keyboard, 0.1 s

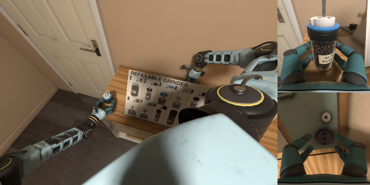R 364 614 490, 0 100 -1, 44 1 90, 60, tips 19 -38 131, 19 38 131, -19 38 131, -19 -38 131. L -193 626 337, 44 17 88, 90 0 -45, 49, tips 18 32 131, 19 -33 131, -19 -34 131, -19 33 131. Base. Head -35 57. Camera 1555, 0 84 55, 100 0 0

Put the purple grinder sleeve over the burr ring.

R> f7 x1 L> x15
